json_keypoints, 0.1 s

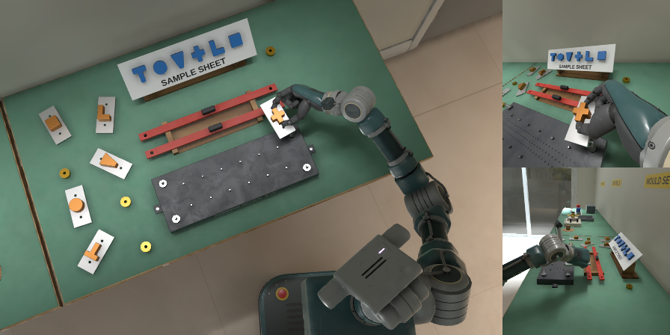R 572 115 107, -31 70 -65, 91 41 1, 25, tips 14 18 124, 16 72 125, 6 45 63, -10 42 56, -22 41 51. Base. Camera 39 228 1485, 27 -2 -96, -7 -100 0
{"arm": {"points": [608.7, 31.4, 184.6, 551.4, 105.9, 106.6, 592.7, 124.3, 107.0], "thumb": [14.2, 18.1, 124.1], "index": [15.8, 71.6, 125.1], "middle": [6.1, 45.0, 63.1], "ring": [-10.2, 42.4, 56.2], "little": [-21.8, 41.3, 51.3]}, "base": [0.0, 0.0, 0.000]}

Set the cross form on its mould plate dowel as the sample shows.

{"arm": {"points": [550.9, 69.8, 190.3, 503.1, 149.5, 112.8, 531.2, 160.6, 112.8], "thumb": [16.3, 34.9, 121.2], "index": [17.5, 55.8, 121.2], "middle": [6.1, 45.0, 63.0], "ring": [-10.6, 42.0, 56.6], "little": [-21.2, 40.6, 51.5]}}
